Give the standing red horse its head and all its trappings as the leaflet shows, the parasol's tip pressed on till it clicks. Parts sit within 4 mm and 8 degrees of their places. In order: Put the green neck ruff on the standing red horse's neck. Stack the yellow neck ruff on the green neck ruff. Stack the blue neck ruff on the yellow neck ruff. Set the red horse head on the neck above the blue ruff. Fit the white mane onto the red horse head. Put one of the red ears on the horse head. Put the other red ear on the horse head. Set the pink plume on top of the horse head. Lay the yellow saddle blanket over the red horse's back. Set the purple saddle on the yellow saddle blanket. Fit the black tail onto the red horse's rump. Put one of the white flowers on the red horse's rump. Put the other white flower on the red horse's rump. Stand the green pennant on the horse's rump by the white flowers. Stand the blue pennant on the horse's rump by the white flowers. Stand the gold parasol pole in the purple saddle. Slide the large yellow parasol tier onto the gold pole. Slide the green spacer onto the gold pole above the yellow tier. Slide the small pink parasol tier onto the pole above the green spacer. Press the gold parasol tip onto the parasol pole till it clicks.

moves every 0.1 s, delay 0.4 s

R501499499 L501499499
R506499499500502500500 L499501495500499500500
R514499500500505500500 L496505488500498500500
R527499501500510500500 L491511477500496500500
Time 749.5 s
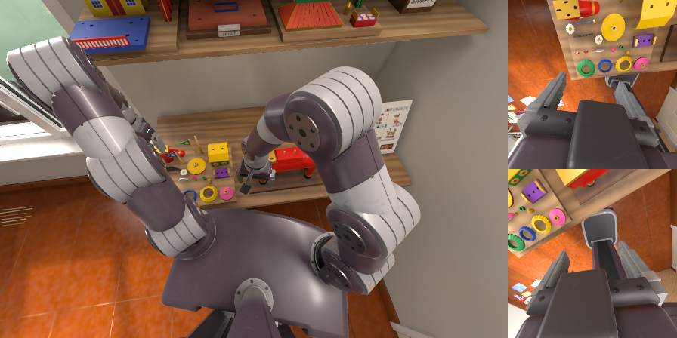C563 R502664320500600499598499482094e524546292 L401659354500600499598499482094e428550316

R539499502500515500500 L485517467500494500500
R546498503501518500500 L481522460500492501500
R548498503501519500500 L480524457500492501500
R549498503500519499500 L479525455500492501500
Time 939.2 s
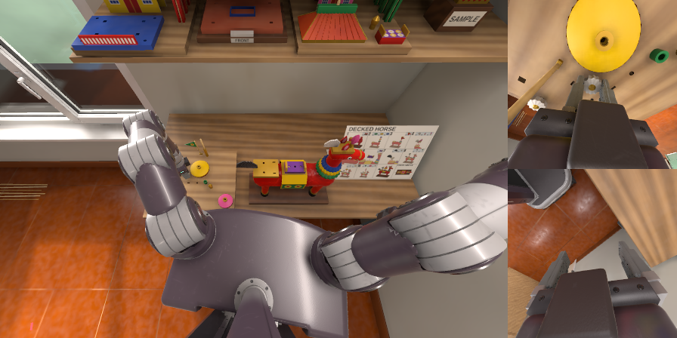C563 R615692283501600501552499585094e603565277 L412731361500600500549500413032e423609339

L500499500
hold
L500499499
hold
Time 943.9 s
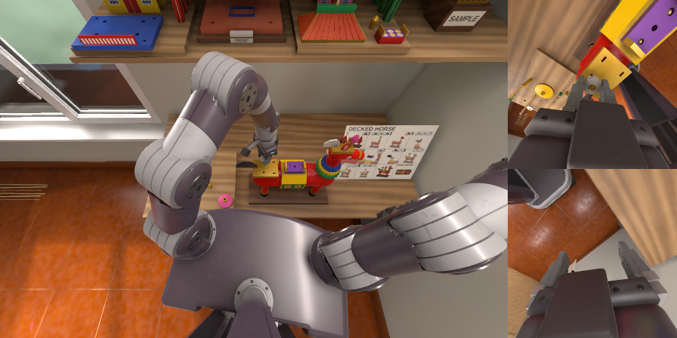C563 R615692283501600501552499585094e602565278 L509672349500600500546500411032e488557317

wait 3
L499501499
L499503498499501501500
L498504498
L498505499
L498505499
L499505499
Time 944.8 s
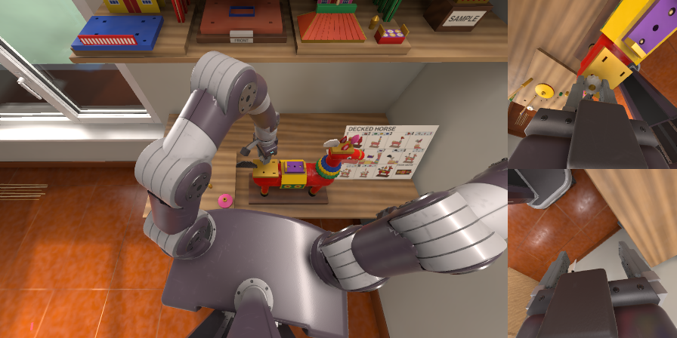C563 R615692283501600501552499585094e602565278 L509672349500600500546500411032e488557317

L499505499
L499505499
L499504499500500500500
L499504499
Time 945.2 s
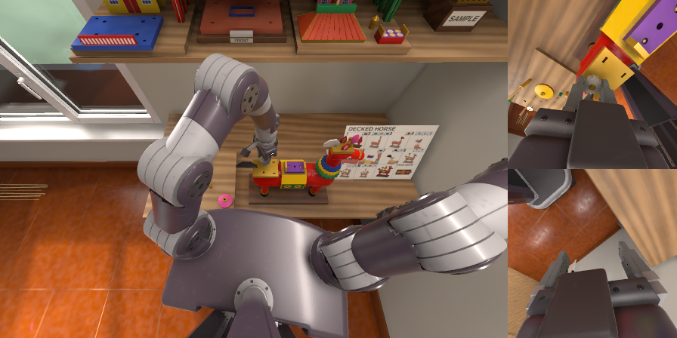C563 R615692283501600501552499585094e602565277 L509675349499600499545499411032e489558318

L499504499
hold
hold
hold
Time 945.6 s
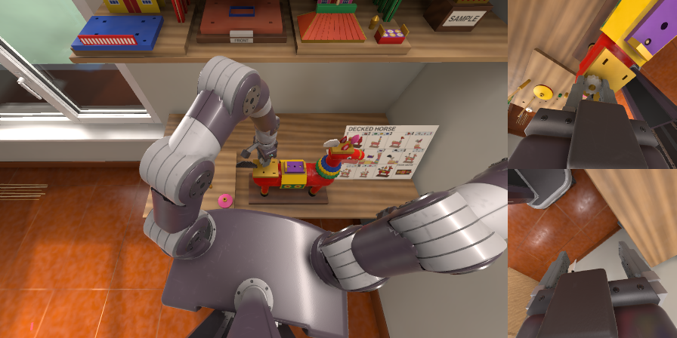C563 R615692283501600501552499585094e602565278 L509677349499600499545499411032e489560319

L499499499500500500511
hold
hold
hold
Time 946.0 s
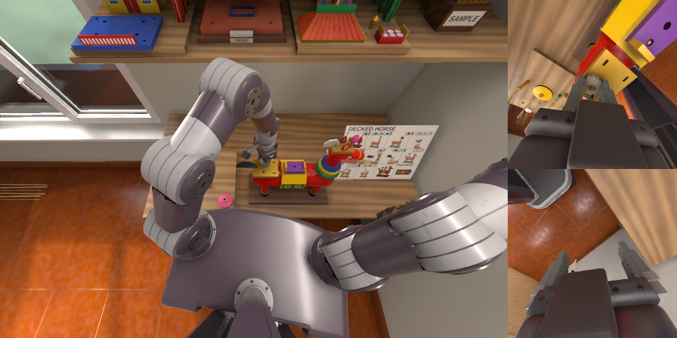C563 R615692283501600501552499585094e602565277 L509678349499600499545499411032e490561320

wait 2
L498491499
L497480499
L493467500500498500500
L486460502500494500503
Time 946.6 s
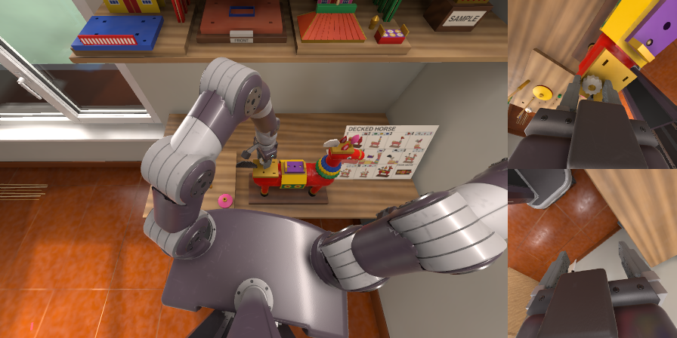C563 R615692283501600501552499585094e602565278 L509678349499600499545499411043e490561320

L472464505500486500500
L458475507500479500500
L448487509500475500500
L444496510500475500500
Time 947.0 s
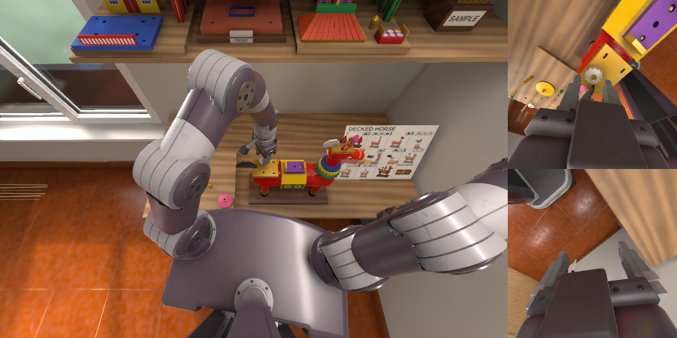C563 R615692283501600501552499585094e602565277 L507668349499600499547499412043e487555316

L443502511500474501500
L443506510500473501500
L444512510500474501500
L445518510500475501500
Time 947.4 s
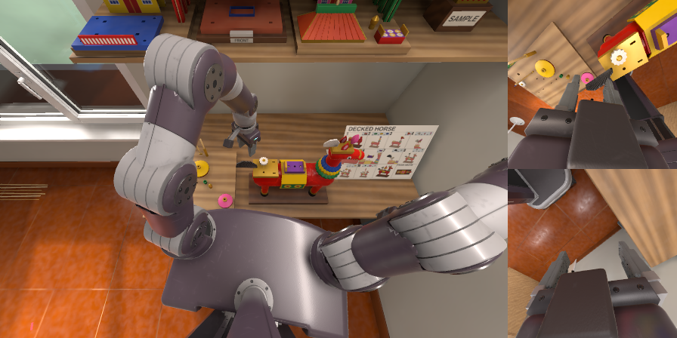C563 R615692283501600501552499585094e603565278 L490659353500600499571499430046e475548313

L446521510500475501500
L446522509501475501500
L447523509501475501500
L446524509500475501500
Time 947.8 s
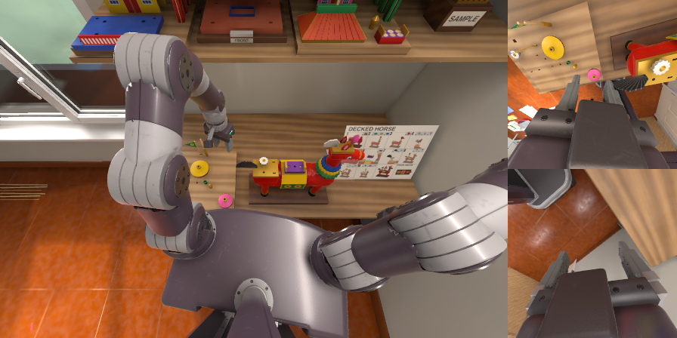C563 R615692283501600501552499585094e603565278 L467663358501600499592499462046e464548317

L447523509500476501500
L447523509501476501500
L447523509501475501500
L448523509501475501500
